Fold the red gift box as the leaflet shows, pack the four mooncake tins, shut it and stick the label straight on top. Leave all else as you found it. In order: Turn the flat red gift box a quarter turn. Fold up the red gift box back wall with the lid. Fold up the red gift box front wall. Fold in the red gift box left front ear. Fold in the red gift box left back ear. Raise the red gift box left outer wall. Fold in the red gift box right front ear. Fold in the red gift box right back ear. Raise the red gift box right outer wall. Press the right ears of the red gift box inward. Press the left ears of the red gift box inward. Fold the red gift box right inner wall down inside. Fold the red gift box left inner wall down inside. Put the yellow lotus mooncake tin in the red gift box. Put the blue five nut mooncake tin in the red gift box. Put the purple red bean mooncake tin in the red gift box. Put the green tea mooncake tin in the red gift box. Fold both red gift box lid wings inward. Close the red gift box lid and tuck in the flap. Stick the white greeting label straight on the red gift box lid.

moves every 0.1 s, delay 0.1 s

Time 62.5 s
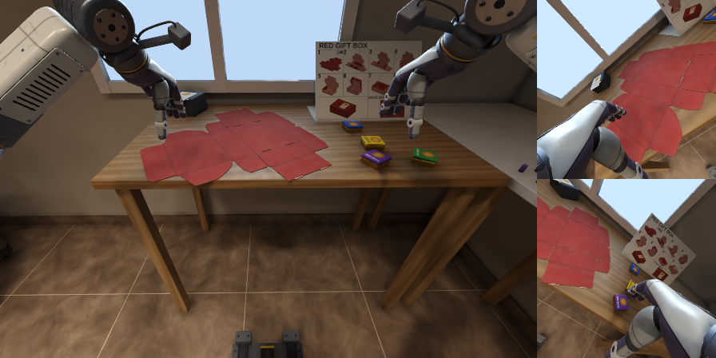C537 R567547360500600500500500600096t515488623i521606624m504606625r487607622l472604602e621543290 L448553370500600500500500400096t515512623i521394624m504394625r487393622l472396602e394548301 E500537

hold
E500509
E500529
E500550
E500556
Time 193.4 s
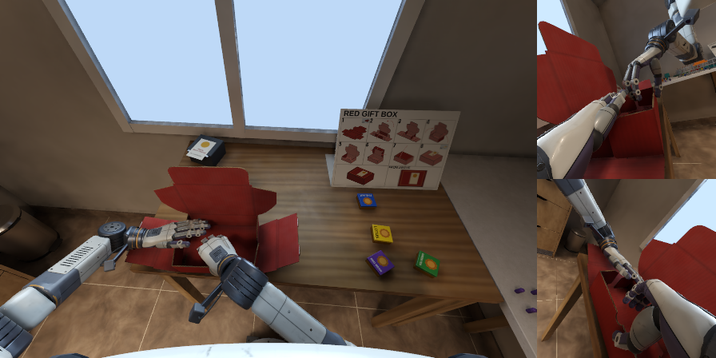C550 R463662307483597518435476572051t515514624i521580626m504580626r487580622l472582610e555641240 L440675321567573487427561469029t555396574i527357597m504346602r483355598l460379587e387615255 E500550

L502514505508498498500l498501499
Rt499502500 L503511505506499499500l498501499
R499501501t500499501 L505509504504499499500l498501498
L505508503502500499500l498500497
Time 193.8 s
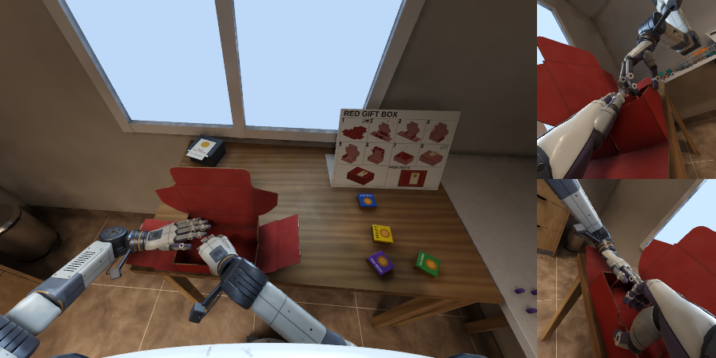C550 R463662307484597518435476572049t514516624i521580626m504580626r487580622l472582610e555641240 L441678323568573501429566478028t554395574i527357597m504346602r483355598l460379587e389618253 E500550

Rt501498501 Lt502502501l499499496
Rt501499500 L502506500499500500500l500500497
Ll501499498
L501506498t501501502
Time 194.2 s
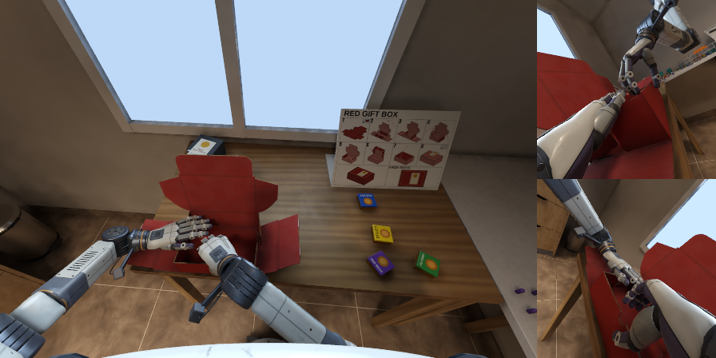C550 R463662307484597518435476572050t515514625i521580626m504580626r487580622l472582610e555641240 L442678324568573502429567479028t554395573i527357597m504346602r483355598l458378584e391619253 E500550

Lt503502502l502498500
R501491498 L501506497500500500500
R504472494500499500500 L501505497498500500500t501502502
R514461495500496500500 L502504496495500500500l501500501
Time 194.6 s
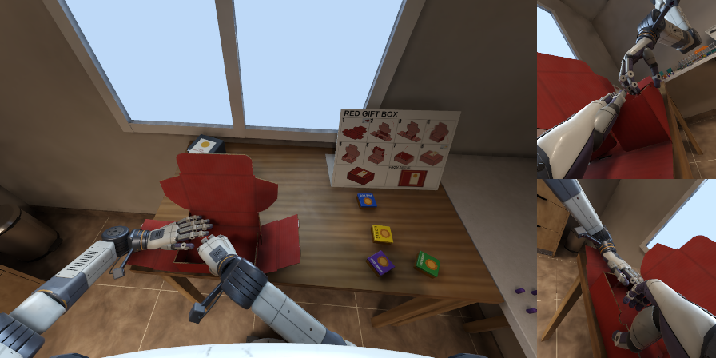C550 R463660307484597518435476572051t515514625i521580626m504580626r487580622l472582610e555641240 L442678324568573501429567478029t555396574i527357597m504346602r483355598l460376583e390619253 E500550

R532467501500490501500 L502503496494500500500
R548482509500485502500 L502502496495499500500t501501501
R556490514501481502500
R557494516501480502500 Ll499501502
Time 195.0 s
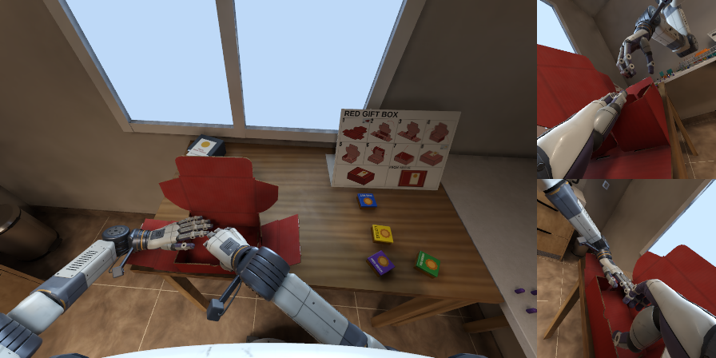C550 R473649307481597516427475564051t515514625i521580626m504580626r487580622l472582610e566641245 L442678323568573498429565474030t555397575i527357597m504346602r483355598l461375582e390618253 E500550

R557495516501480502500 Lt501500500l499502503
R557496516500480503500
R557496516500480503500
R557498516500481503500 Lt500500499l499503503
